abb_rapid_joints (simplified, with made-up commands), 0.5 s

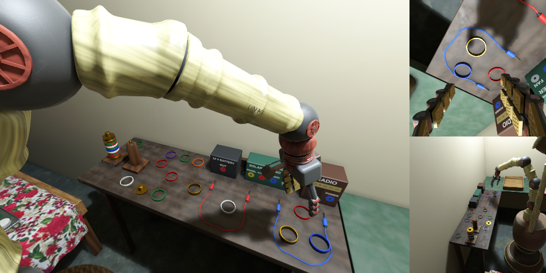R joints 22 8 24 86 -5 42 14, 645 -261 193, 29 -18 -94, 53 85 0, 76. Torso joints 74. Camera 197 -313 630, 60 60 -53, 70 -71 -1
MoveAbsJ [21.6,8.1,24.0,85.9,-5.4,42.2,13.8], v10, fine, tool0;
g_MoveTo 75.7;
Set_torso [74.4];

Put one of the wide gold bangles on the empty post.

MoveAbsJ [21.5,7.9,23.8,85.5,-5.3,43.0,13.8], v20, fine, tool0;
Set_torso [58.5];
